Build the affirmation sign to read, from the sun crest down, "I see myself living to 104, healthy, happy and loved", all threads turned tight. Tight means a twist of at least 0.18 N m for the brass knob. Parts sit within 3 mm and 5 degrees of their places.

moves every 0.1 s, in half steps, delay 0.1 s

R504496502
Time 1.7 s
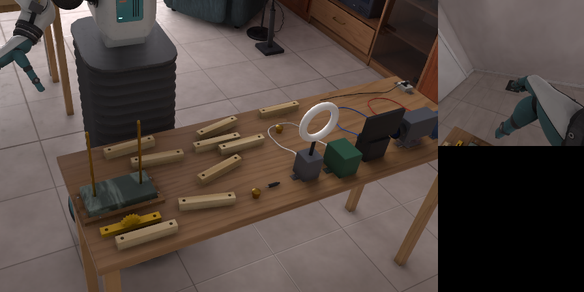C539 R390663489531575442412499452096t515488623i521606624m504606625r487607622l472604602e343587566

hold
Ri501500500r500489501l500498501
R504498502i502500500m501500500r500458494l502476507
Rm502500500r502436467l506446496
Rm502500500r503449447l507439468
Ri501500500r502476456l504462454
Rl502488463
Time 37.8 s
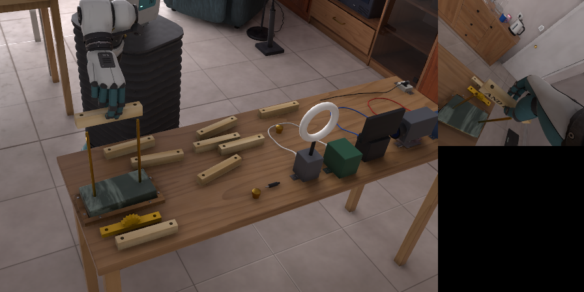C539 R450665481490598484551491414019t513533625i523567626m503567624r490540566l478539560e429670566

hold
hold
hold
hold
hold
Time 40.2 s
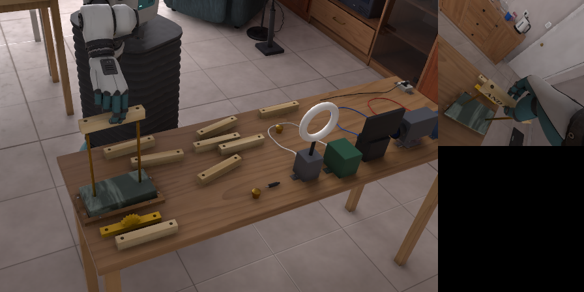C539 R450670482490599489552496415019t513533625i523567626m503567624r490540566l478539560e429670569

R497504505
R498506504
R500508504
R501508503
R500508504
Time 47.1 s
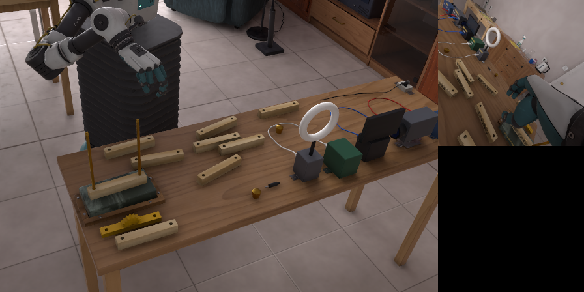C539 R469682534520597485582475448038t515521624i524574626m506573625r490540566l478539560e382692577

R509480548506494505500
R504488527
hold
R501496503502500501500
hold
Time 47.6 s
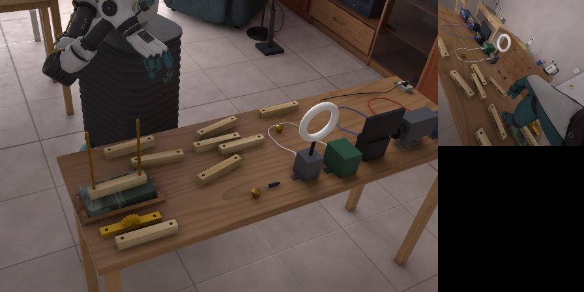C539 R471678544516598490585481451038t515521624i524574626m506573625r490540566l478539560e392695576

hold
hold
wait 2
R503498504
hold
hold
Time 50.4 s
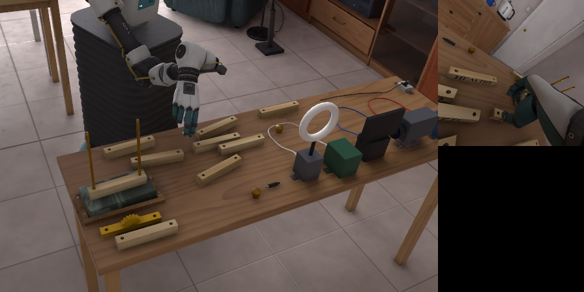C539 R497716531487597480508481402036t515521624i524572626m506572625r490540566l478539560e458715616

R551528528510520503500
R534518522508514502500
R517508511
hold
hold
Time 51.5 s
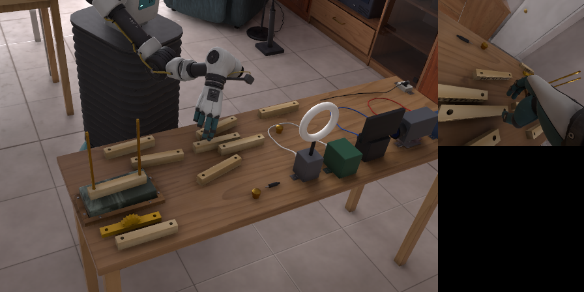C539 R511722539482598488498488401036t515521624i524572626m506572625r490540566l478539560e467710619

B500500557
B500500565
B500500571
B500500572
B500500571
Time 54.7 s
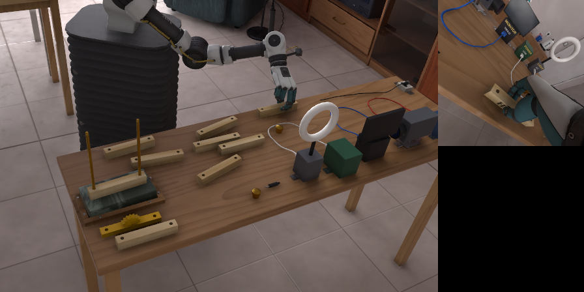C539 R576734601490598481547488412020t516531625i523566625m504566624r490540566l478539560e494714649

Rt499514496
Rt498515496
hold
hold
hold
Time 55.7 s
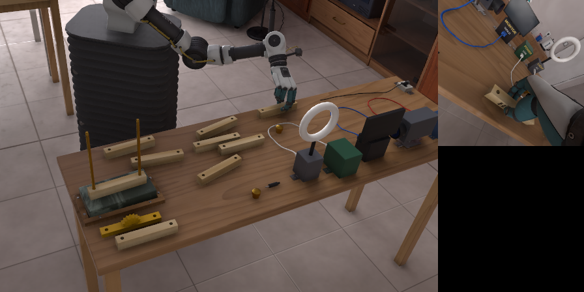C539 R576734601490598481547488412019t513532625i522566626m503567624r490540566l478539560e494714649

R499482502
R497462501
R491434491495498497500
R482416477488496494500
R470414458479494489500
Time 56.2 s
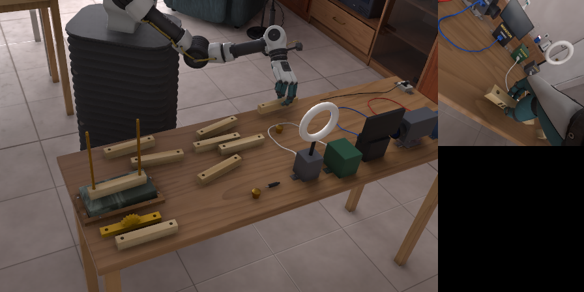C539 R575726600491597479547486413019t513532625i522566625m503567625r490540566l478539560e495713649

R461420441472490484500
R455432430469488482500
R454434420469488482500
R456440416471488483500
R459442414475486483500
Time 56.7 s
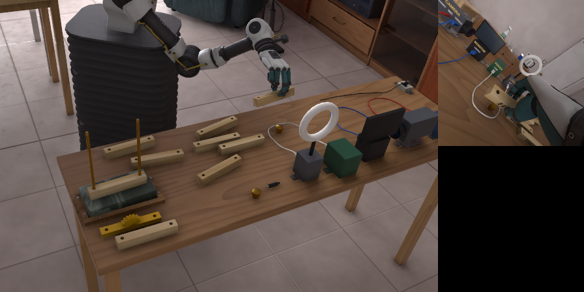C539 R566708582508590457551459424019t513532625i522566625m503567624r490540566l478539560e488719642

R465442412479486485500
R470442410484486487500
R474444408488486492500
R474444406493486496500
R474442403500486500500
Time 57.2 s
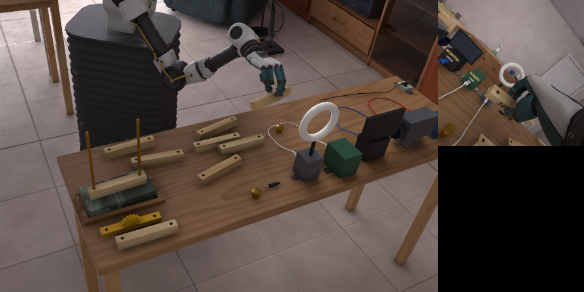C539 R559695558523581447554444437019t513532625i522566625m503567624r490540566l478539560e478723620

R471440404504486505500
R466440406511486510500
R460440407515488515500
R455440409518488518500
R451442412520488522500
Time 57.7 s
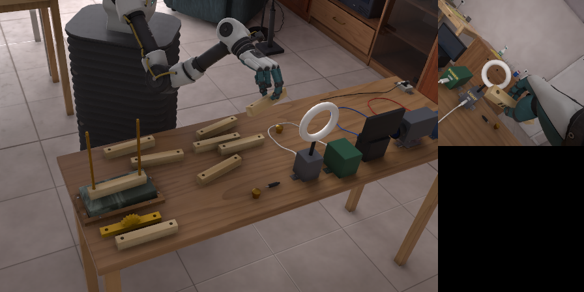C539 R551682534522587456565453440019t513532625i522566625m503567624r490540566l478539560e470708590

R445444415521488524500
R443444419522490527500
R444448426522492527500
R448454435520492526500
R460466455514494521500
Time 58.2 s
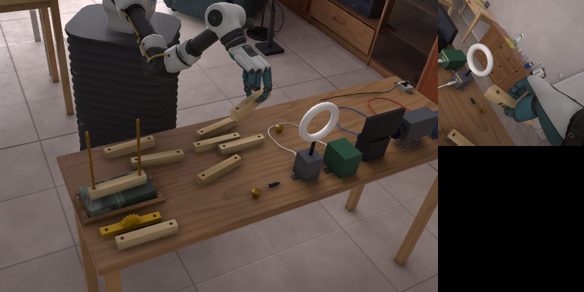C539 R537670513505597475578481440019t513532625i522566625m503567624r490540566l478539560e470685575

R472474472509496514500
R486486488
R493492496
hold
hold
hold
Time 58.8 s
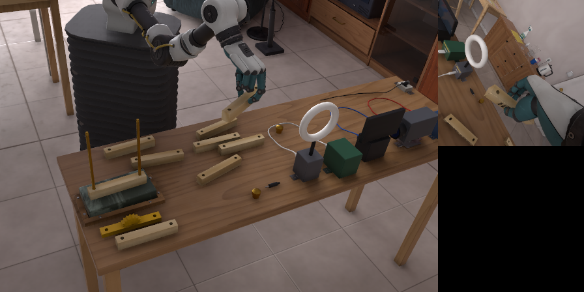C539 R532666508497598481581491442019t513532625i522566625m503567624r490540566l478539560e476673575

hold
R498494504
R497494505
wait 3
B500500496
B500500484
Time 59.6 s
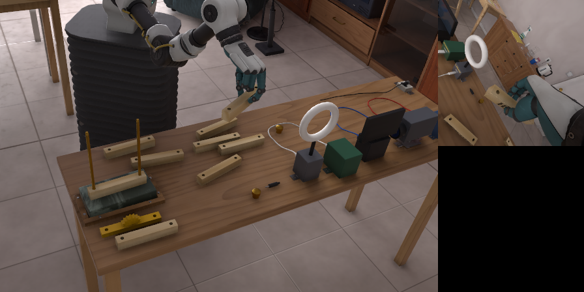C539 R532666508497598481581491441019t513532625i522566625m503567624r490540566l478539560e475674575

B500500469
R495494502500500500500 B500500454
B500500443
B500500435
B500500432
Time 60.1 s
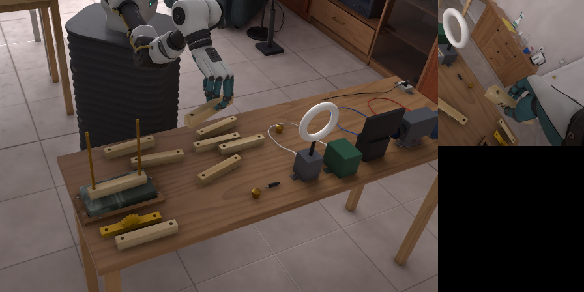C539 R506666495494598481572491431019t513532625i522566625m503567625r490540566l478539560e460673570

R500496504 B500500433
B500500438
B500500449
B500500461
B500500476
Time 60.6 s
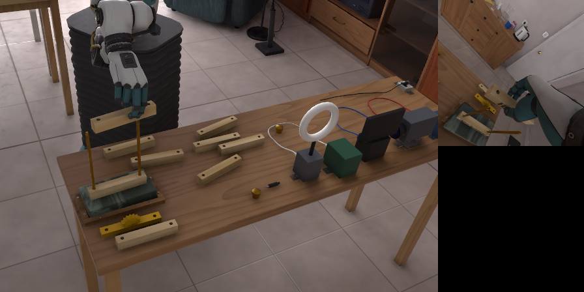C539 R454666481490598483552491415019t513532625i522566625m503567624r490540566l478539560e427673565

hold
hold
R500494509499504502500 B500500500
R495494513501506503500
R495498518500510504500
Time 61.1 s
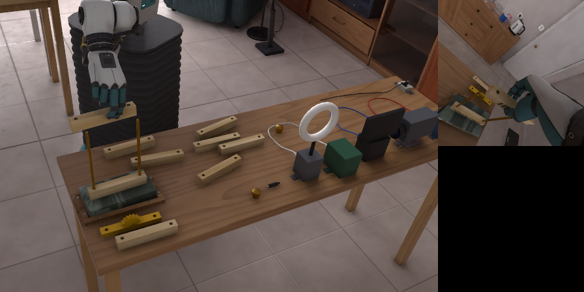C539 R449666481489598483549491414019t513532625i522566625m503567624r490540566l478539560e425674565

R499502520500512504500
R501506516
R500508509
R498508504
R498506504
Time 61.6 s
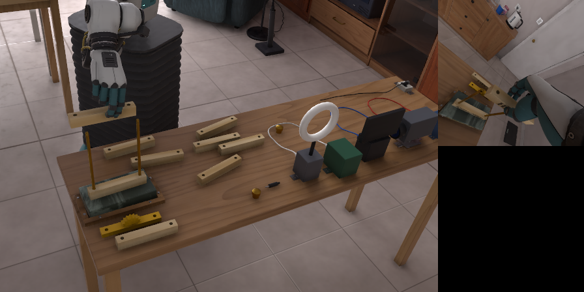C539 R448667484486598484544492410019t513532625i522566625m503567624r490540566l478539560e425677566

hold
hold
hold
R502490501507500504500
R504486500513500509500
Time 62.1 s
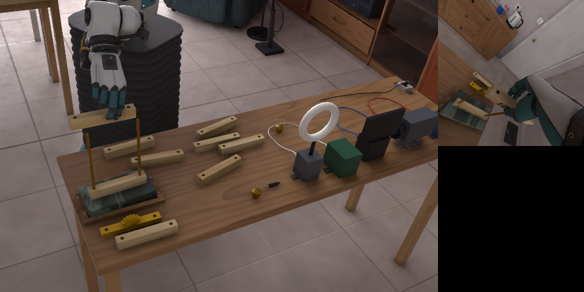C539 R448669484485598485544493410019t513532625i522566625m503567625r490540566l478539560e425676566

R506488501
R503494504504500505500
R498500504
R498502504
R498506504
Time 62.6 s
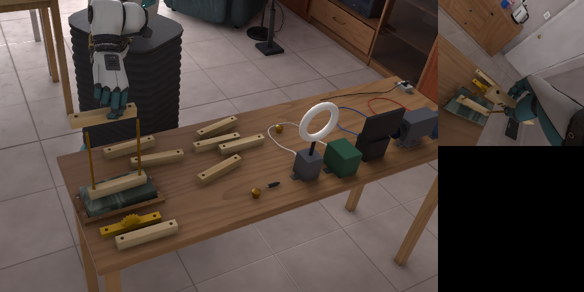C539 R449668484481598491544500410019t513532625i522566625m503567625r490540566l478539560e430672566

R500508504
R500510504
R500510504
R500504504
hold
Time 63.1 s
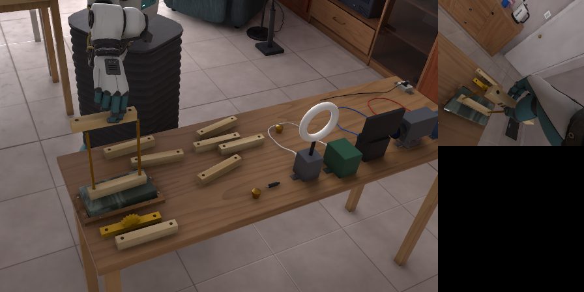C539 R449671484481598491544500410019t513532625i522566625m503567625r490540566l478539560e429675566

R501496503
R500496500
R496498503
R496498507
R496500507
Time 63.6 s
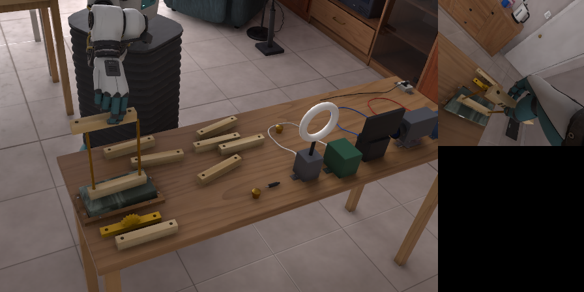C539 R449671483481598491544500410019t513532625i522566625m503567625r490540566l478539560e429675566

R500500504
R501500503
hold
hold
hold
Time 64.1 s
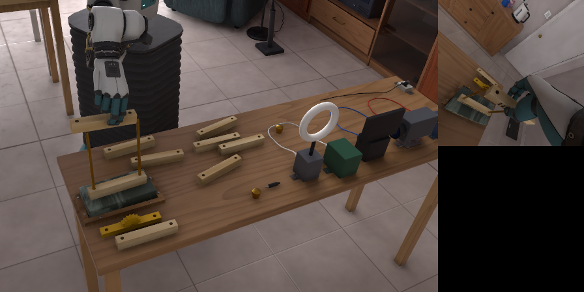C539 R449672484481598491544500410019t513532625i522566626m503567624r490540566l478539560e428676566

R498482504
R498472504
R504468505499498497500
R511476506498496495500
R513484505497496492500
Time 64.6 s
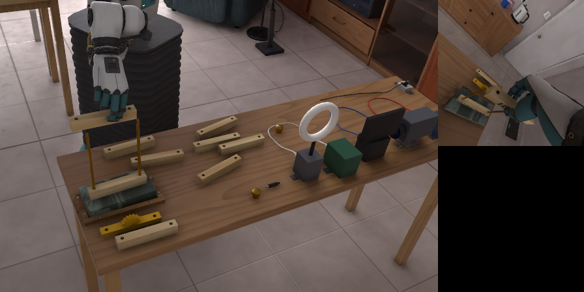C539 R450668484483598491545500411019t513532625i522566626m503567625r490540566l478539560e430673566

R515492506497496489500
R515496506497496489500
R513500505497496492500
R507498504498498495500
R503496504
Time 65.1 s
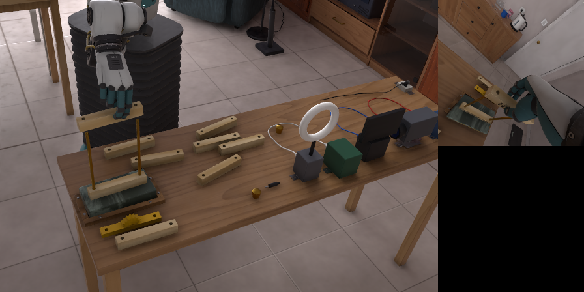C539 R453668484490599488547495412019t513532625i522566626m503567625r490540566l478539560e428674566

hold
hold
R500500504496500503500
R500502504493500505500
R500504504495500506500
hold
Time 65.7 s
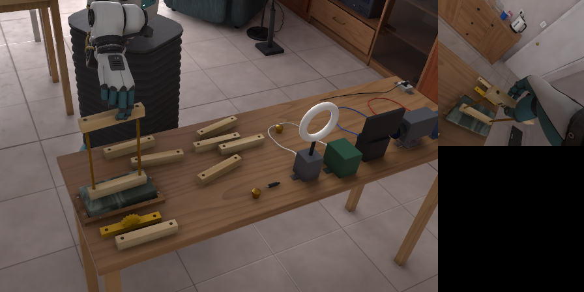C539 R454669484489598486548493412019t513532625i522566626m503567625r490540566l478539560e428676566

R501500503
hold
hold
hold
R500496504
R499498506500502500500
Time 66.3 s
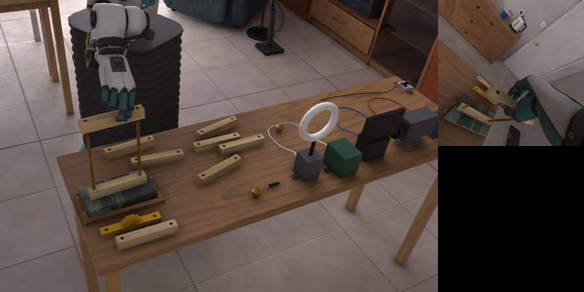C539 R454670484488598485548493412019t513532625i522566626m503567625r490540566l478539560e428677567

R499502506
R498504504
R498506504
R498508504
R498510504
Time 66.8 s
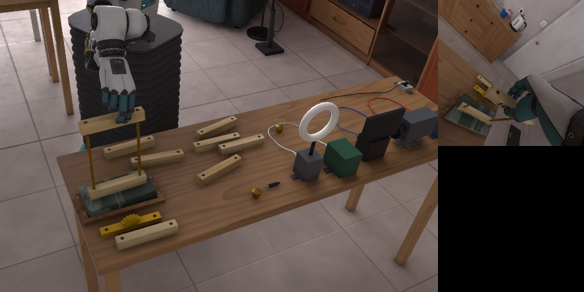C539 R454672484488598486547493412019t513532625i522566626m503567625r490540566l478539560e426679567

R499508502
R502502505
R502498505
R501496503
R498498499
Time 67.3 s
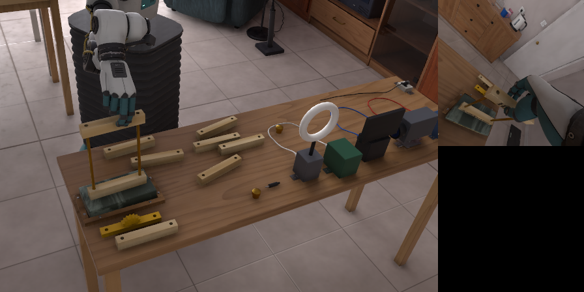C539 R454674484488598485547493412019t513532625i522566626m503567625r490540566l478539560e425680567

R496496503
R495496506
R497500505
R500502504
R501500503
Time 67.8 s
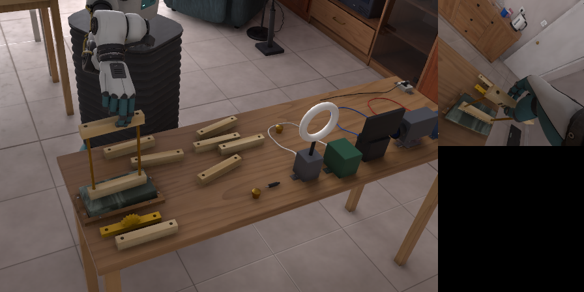C539 R454674484488598486547493412019t513532625i522566625m503567624r490540566l478539560e425680567

hold
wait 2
R500508504
R500524504
R498542504
R499552502
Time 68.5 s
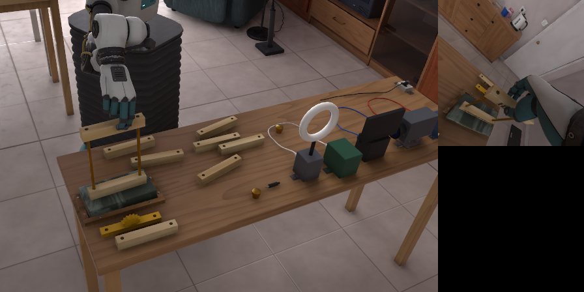C539 R454677484488598486547493412019t513532625i522566626m503567624r490540566l478539560e423682567

R499560502
R501562503
R500562504
R498562504
R498562504
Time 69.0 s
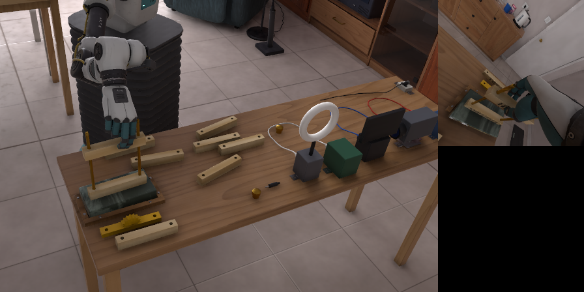C539 R454694484487598485547493412019t513532625i522566625m503567624r490540566l478539560e413692570

R501562503
R501562503
R499562502
R498560504
R498554504
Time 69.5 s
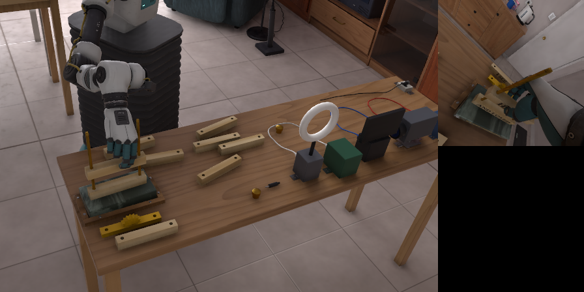C539 R454709484488598486547493412019t513532625i522566625m503567624r490540566l478539560e408697573

R501540503
R501522503
R500508504
hold
R499496502
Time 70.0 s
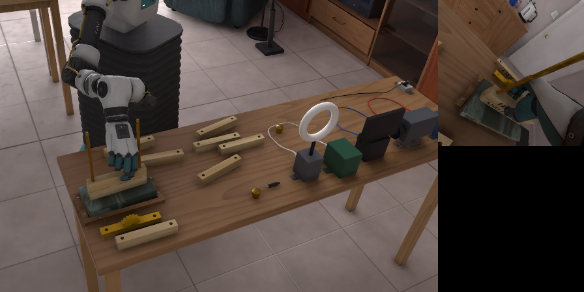C539 R454719484488598486547493412019t513532625i522566625m503567624r490540566l478539560e406700575

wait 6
Rt500507498i500497499m500496499
Rt500501500i500499500m500499500
Rt500498500i500502500m500502500
Rt500496500i500504500m500504500
Rt501487499i500510500m500511500
Ri501508500m502509501
Rt502493499i501502500m503503500
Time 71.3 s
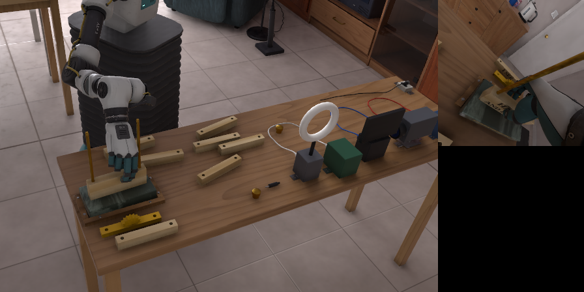C539 R454719484488598486547493412035t513523625i522573626m503574625r490540566l478539560e406700575

Rt501499499i501498500m502496500
R499486502t501502500i501497500m501495500
R499474502
R496450500m501499500
R491424495496502498500t500501500
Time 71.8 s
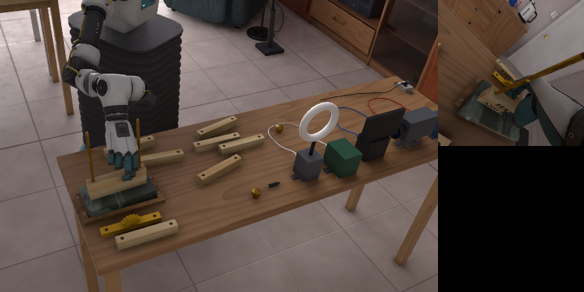C539 R454716484488598486547493412037t515521625i523572626m506572625r490540566l478539560e407700575

R485402490495502497500
R479394485493502496500
R478390482491502495500
R481390481488504494500
R492388485486502493500
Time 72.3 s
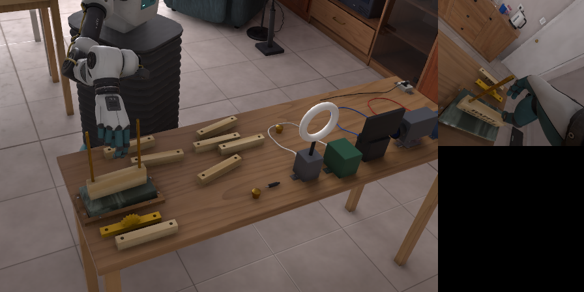C539 R450693479490598480545487412036t515521625i524572626m506572625r490540566l478539560e408691570

R511390492486500493500
R538402504486496493500
R568426517486492493500
R589452528486488493500
R599478535489488494500
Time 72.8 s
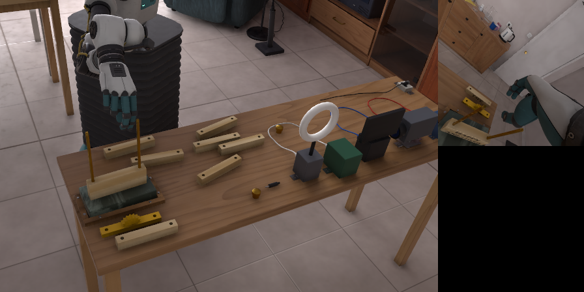C539 R461669479499595468547472416036t515521625i524572626m506572625r490540566l478539560e424684568

R601500541493488496500
R599516544495488497500
R595528547496488498500
R591540547500488500500
R586548547502490501500
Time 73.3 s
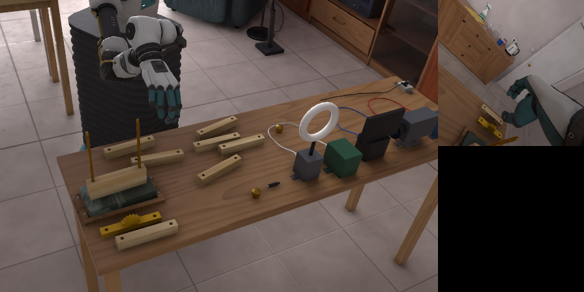C539 R484673488504593464554468422036t515521625i524572626m506572625r490540566l478539560e436689573

R582558547504490502500
R575566546505492503500
R569572545506492505500
R565578545508494506500
R560578545508494506500
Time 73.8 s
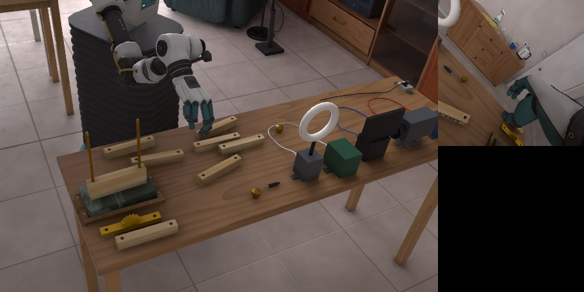C539 R503690499503595468561473425036t515521625i524572626m506572625r490540566l478539560e447698582

R557582543510494507500
R552586543512494508500
R549586541509496509500
R543584538509498509500
R532570530508498506500
